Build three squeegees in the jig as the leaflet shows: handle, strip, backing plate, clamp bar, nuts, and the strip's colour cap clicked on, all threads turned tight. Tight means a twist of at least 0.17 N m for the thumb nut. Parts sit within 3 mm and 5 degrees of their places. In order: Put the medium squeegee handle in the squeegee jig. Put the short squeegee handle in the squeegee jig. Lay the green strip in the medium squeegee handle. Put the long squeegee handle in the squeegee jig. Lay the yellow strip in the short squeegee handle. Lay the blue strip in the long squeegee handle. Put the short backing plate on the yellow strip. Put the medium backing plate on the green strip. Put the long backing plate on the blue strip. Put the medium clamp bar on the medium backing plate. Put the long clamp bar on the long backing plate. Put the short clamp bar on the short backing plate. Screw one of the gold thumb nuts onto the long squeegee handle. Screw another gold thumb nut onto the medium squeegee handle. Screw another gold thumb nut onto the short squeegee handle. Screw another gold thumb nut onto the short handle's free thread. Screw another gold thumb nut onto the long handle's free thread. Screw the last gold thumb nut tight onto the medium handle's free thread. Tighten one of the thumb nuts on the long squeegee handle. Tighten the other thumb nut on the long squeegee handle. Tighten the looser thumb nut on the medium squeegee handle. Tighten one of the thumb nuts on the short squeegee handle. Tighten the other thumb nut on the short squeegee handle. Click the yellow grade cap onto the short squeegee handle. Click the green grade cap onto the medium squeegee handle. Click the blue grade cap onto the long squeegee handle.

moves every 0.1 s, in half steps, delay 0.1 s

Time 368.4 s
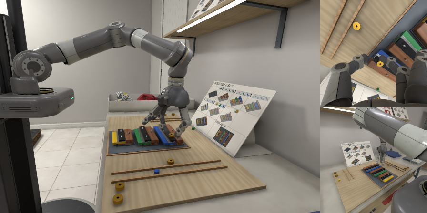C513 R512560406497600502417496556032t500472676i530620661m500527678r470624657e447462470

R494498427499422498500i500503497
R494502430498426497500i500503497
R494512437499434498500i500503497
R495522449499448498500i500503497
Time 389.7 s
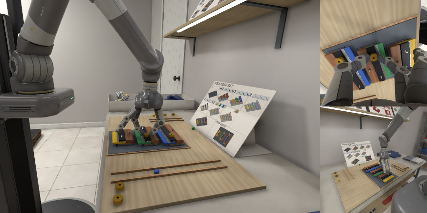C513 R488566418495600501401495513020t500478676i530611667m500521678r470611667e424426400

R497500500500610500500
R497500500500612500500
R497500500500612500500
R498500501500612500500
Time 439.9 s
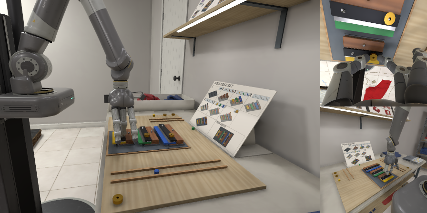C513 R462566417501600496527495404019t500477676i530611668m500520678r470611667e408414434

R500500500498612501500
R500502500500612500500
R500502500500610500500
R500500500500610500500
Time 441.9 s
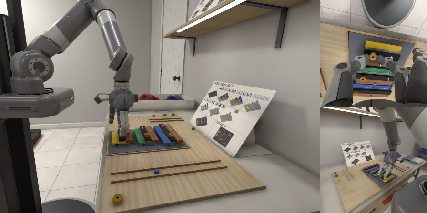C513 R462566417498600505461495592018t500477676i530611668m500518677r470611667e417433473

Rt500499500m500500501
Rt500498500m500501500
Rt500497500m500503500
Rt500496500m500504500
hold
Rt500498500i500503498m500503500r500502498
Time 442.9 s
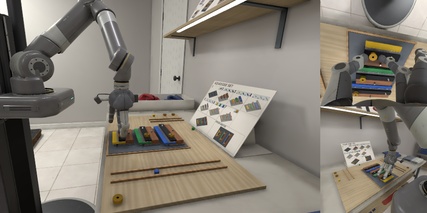C513 R462566417498600505461495592029t500472676i530617663m500524677r470619662e417433473

Ri500504496r500505496
Rt500499500i500502498m500501500
R499490498m500501500e494502509
R499474496500498500500r500502498e488506521
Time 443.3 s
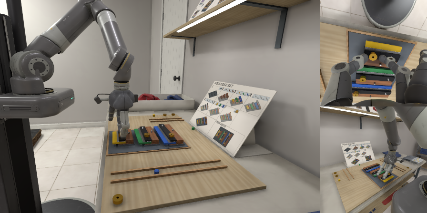C513 R462566417498600505461495592030t500472676i530623658m500525678r470623659e417433473

R503470480500482500500e500512517
R510478453499460498500e525518504
R514488428499440498500r500503497e543506471
R515494412498428501500e547486429
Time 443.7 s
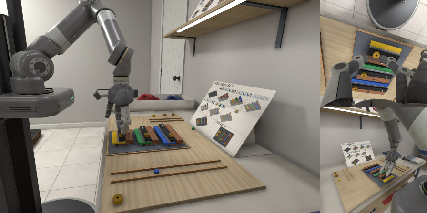C513 R463561412498600504447495585031t500471676i530624657m500526678r470623659e418435476

R516498407498422501500
R517500404499422498500
R518500405498422497500
R518500405498420497500
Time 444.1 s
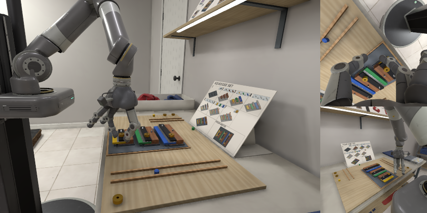C513 R466560392496600502409495542031t500471676i530624657m500526678r470623659e428431457

R516498407499422498500
R516498407499422498500
R516500407500422497500
R516500407500422497500
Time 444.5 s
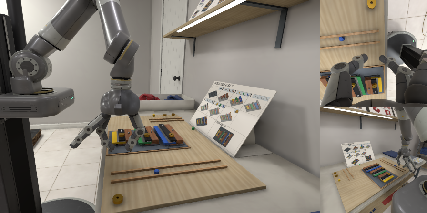C513 R470560371497600500402497481031t500471676i530624657m500526678r470622659e433429437

R515498405499422498500
R516498407499422498500
R517504414500428497500
R512514425500436497500
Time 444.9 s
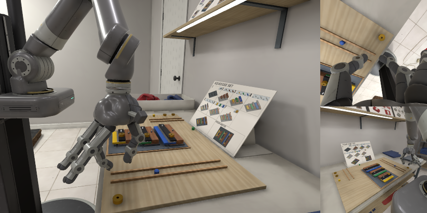C513 R474560350498600499430498429031t500471676i530624657m500526678r470622659e436431418

R508524450499458498500
R505530479499482498500
R502526499
hold
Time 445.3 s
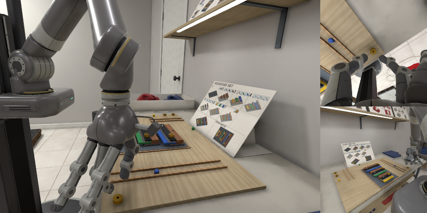C513 R476565338499600499458499409031t500471676i530624657m500526678r470622659e438435407

R498502501500500500500
hold
hold
hold
hold
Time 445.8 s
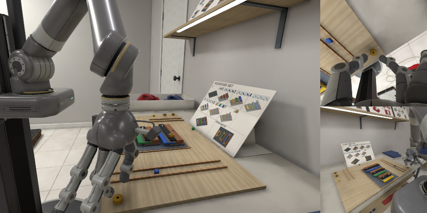C513 R476566338499600499458499409031t500471676i530624657m500526678r470622659e439436406

R500512500
R503526500
R501532502
R500530500
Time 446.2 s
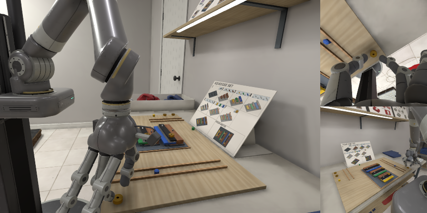C513 R477570338499600499458499409031t500471676i530624657m500526678r470622659e440437405

R499526498
R499520498
R500510500499500498500
hold
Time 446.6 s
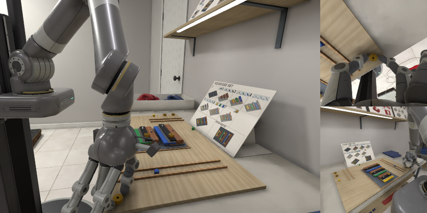C513 R476575338499600499458499409031t500471676i530624657m500526678r470622659e442440404

hold
hold
Rt500505500m500495500r500502498
hold
Rt500505500m500495500
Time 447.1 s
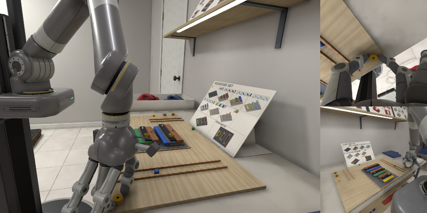C513 R477575338500600499458499409030t500472676i530624657m500525678r470622659e442440404

Rt500505500m500495500
Rt500501500m500499500
Rt500503499i500498502m500495498r500502498
Ri500494505m500494497r500498501
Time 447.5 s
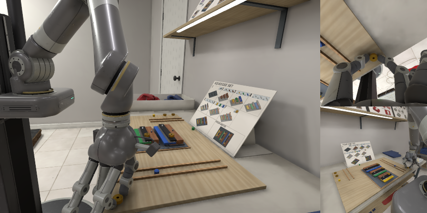C513 R477575338500600499458499409022t500476676i530624657m500521679r470621660e442440404

Rt500505499i500493506m500493498r500496503
Ri500492506r500496503
Ri500492506r500499501
Ri500492506r500501499
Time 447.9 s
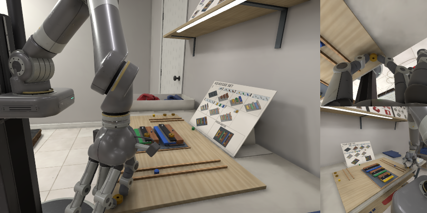C513 R477575338500600499458499409021t500476676i530618663m500521678r470614666e442440404

Ri500492505
Ri500493504r500501499
Ri500495503r500497502
hold
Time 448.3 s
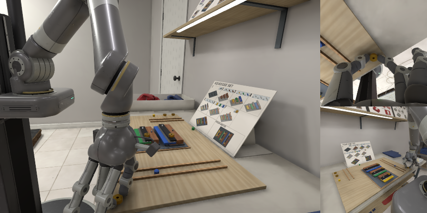C513 R476575338500600499458499409021t500477676i530607670m500521678r470614666e442440404

R500500500
R500492500r500497502
R500482500
R500462500
R500442503500498500500
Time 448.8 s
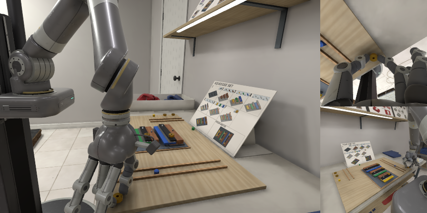C513 R477573338500600499458499409021t500477676i530605671m500521678r470610669e441439404

R496440515500476500500
R493452532500450500500
R492472543500432503500
R489490550500420503500
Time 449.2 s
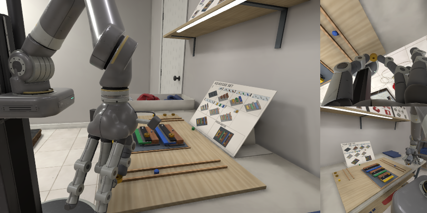C513 R476562342501600498476499403021t500477676i530605671m500521678r470609669e434431408

R490500554500416500500
R489500553500416500500
R489498553501416502500
R489500553501416502500
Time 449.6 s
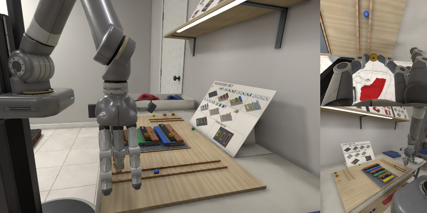C513 R473560353501600498539498408021t500477676i530605671m500521678r470609669e425424409

R490500554500416500500
R489500553500416500500
R489500553501414502500
R489500553501416502500
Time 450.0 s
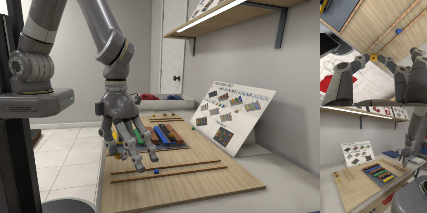C513 R471560365502600499587498451021t500477676i530605671m500521678r470609669e417419409

R490498554502416499500
R490498554502416499500
R489500553501416502500
R489500553501416502500
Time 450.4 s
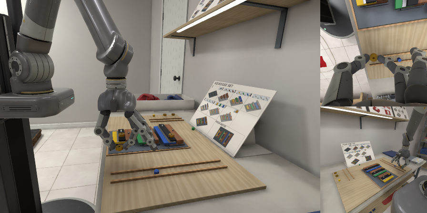C513 R468560377502600500599498515021t500477676i530605671m500521678r470609669e411416410

R490500554500416500500
R489500553500416500500
R489500553501416502500
R490500551501416502500
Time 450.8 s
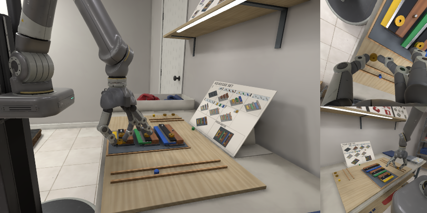C513 R466560389501600501569498573021t500477676i530605671m500521678r470609669e407415411

R492500553502416499500
R490500554502416499500
R489500553500416500500
R489500553500416500500
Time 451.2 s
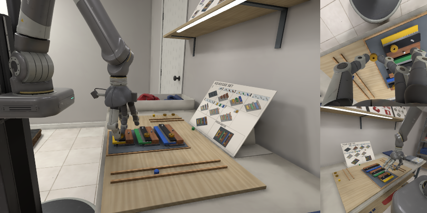C513 R464560401500600502510498600021t500477676i530605671m500521678r470609669e404413412

R490500554501416502500
R490498554501416502500
R490500554501416502500
R489500553502416499500
